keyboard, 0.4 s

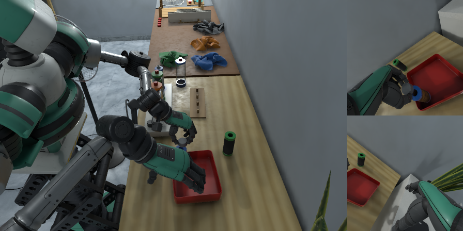R -19 502 332, 0 100 0, 100 0 0, 96, tips 15 -12 123, 21 106 124, 4 106 125, -13 107 122, -28 104 102. L 4 653 595, 0 100 1, -99 0 -13, 27, tips 15 -25 124, 21 -68 126, 4 -67 125, -12 -61 122, -27 -63 109. Base. Camera 806, -3 66 75, 100 4 0

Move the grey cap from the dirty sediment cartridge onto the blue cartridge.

L> d13 r43 w79 x15 thumb -1 -1 -1
